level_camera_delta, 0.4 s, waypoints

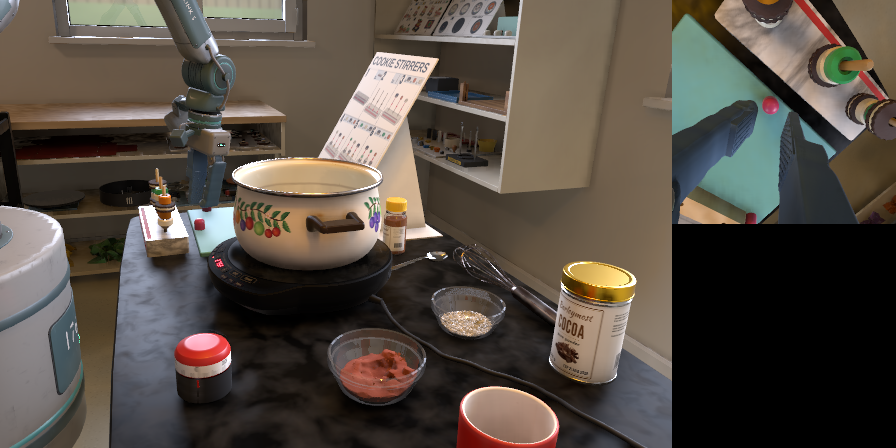R -271 326 1111, -14 99 1, -72 -11 69, 28. Base. Camera 397, 1 32 95, 100 -2 0

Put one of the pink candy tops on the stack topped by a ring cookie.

R499514499500500500500 B500500500
